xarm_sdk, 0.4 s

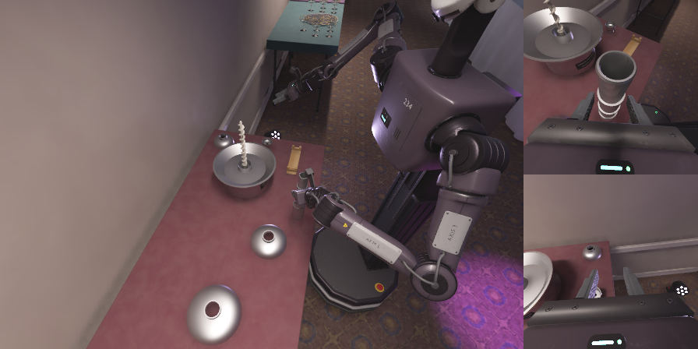R 400 -543 260, 76 -31 -58, -38 -93 0, 46. L 379 -9 179, 9 -71 -69, -99 -12 0, 59. Base. Camera 591 591 984, -6 -66 -75, -99 11 -2
right.set_servo_cartesian([399.5, -543.0, 260.4, 179.9, -54.8, -22.3])
right.set_gripper_position(352)
left.set_servo_cartesian([378.8, -8.9, 179.3, 179.9, -46.0, -83.1])
left.set_gripper_position(456)
base.move(0.0, 0.0, 0.0)

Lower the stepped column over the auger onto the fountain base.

right.set_servo_cartesian([399.5, -542.6, 260.6, 179.9, -54.8, -22.2])
left.set_servo_cartesian([380.9, -19.0, 175.6, 180.1, -46.1, -83.1])
base.move(0.0, 0.2, 0.0)
